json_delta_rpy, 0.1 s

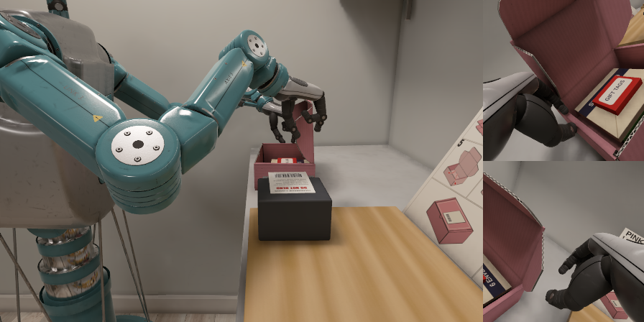R 595 -158 991, 24 27 -93, 97 -2 24, 19, tips 15 23 124, 16 71 126, 6 44 74. L 642 128 902, 8 -33 -94, -75 61 -28, 8, tips 15 -34 123, 15 -68 125, 7 -45 64. Base. Camera 345 -780 1118, 16 95 -28, 98 -17 -4

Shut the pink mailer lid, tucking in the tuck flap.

{"right": {"grip": 0.19}, "left": {"grip": 0.10, "thumb": {"thumb_x": 0.1, "thumb_y": 1.4, "thumb_z": 0.4}, "middle": {"middle_x": 0.0, "middle_y": 0.4, "middle_z": 1.3}}}
